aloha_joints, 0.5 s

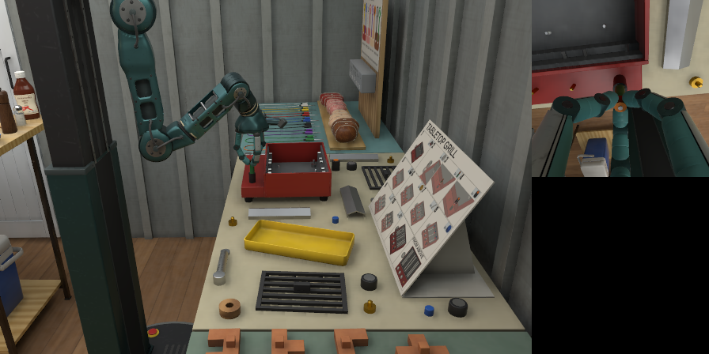R joints -15 -4 133 25 -98 149, 341 114 127, -3 -2 -100, -56 -83 4, 7, tips 0 -12 151, 10 6 152, -10 6 152. Torso joints 792. Base. Camera 479 -1193 627, -7 92 -39, 100 6 -3
[-0.257, -0.068, 2.315, 0.433, -1.713, 2.606, 0.05, 0.000, -0.012, 0.151, 0.010, 0.006, 0.152, -0.010, 0.006, 0.152, 0.792, 0.000, 0.000, 0.000]

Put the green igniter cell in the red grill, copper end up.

[-0.257, -0.103, 2.253, 0.429, -1.625, 2.566, 0.19, 0.000, 0.012, 0.136, -0.024, -0.011, 0.123, 0.025, -0.013, 0.120, 0.792, 0.000, 0.000, 0.000]
